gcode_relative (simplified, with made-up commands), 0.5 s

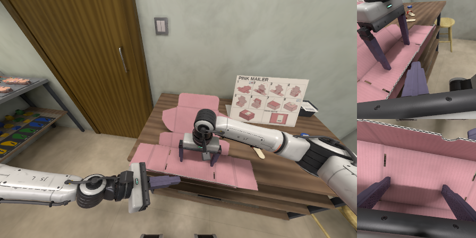R 423 -83 694, 2 0 -100, 16 99 0, 128. L 322 9 736, 27 -84 -48, -95 -31 0, 0. Base. Head 0 43. Camera 151 1 1208, 73 0 -68, 0 -100 0

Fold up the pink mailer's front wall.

T1 G91 G1 X0.0 Y0.0 Z0.0 A0.0 B0.0 C0.0 S128.0
T2 G91 G1 X57.8 Y-10.2 Z-8.2
